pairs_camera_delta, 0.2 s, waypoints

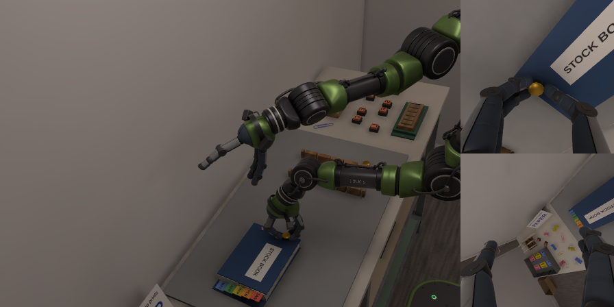R 0 40 1244, -53 74 41, 77 22 60, 126, tips 0 -75 145, 12 74 147, -12 74 146. L 160 235 1558, 13 76 63, -99 15 2, 17, tips 0 18 145, 12 -16 146, -12 -16 146. Base. Camera 1243, -10 -77 -63

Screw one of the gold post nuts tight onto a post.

R: position x=+0 y=+0 z=+0 thumb thumb_x=+0 thumb_y=+0 thumb_z=+0 index index_x=+0 index_y=+0 index_z=+0 middle middle_x=+0 middle_y=+0 middle_z=+0 | L: position x=-5 y=-2 z=-5 rotation rx=-2.6 ry=-20.3 rz=-17.6 grip=+10 thumb thumb_x=+0 thumb_y=+6 thumb_z=+0 index index_x=+0 index_y=-7 index_z=+0 middle middle_x=+0 middle_y=-6 middle_z=+0 | base forward=+0 left=+0 turn_left=+0.0
